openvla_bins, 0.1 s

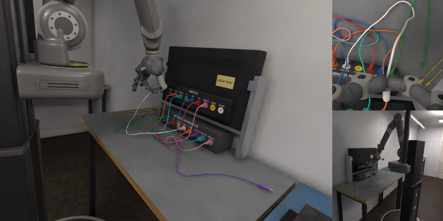R -64 -89 866, -3 82 57, -79 -37 50, 0, tips 0 -11 158, 30 96 176, 0 7 161, -30 105 172. Base. Camera 391, 11 -95 -28

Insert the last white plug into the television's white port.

135 129 121 127 133 129 0 128 126 129 128 127 128 128 130 130 128 128 128 128 128 128
